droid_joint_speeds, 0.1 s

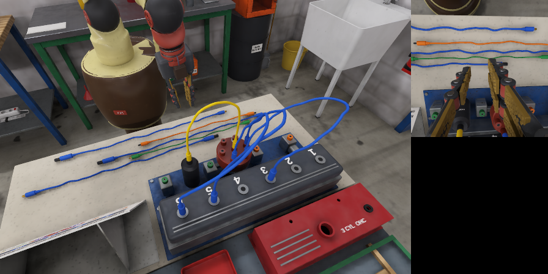R joints -39 -12 62 72 7 63 10, 403 348 206, -13 4 -99, -43 90 9, 30. Torso joints 255. Base. Camera 949 444 659, -65 -3 -76, -2 100 -2

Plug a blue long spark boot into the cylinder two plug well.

[-0.10, 0.08, 0.02, -0.05, -0.05, -0.11, -1.16, 0.77, 0.000, 0.000, 0.000, 0.00]
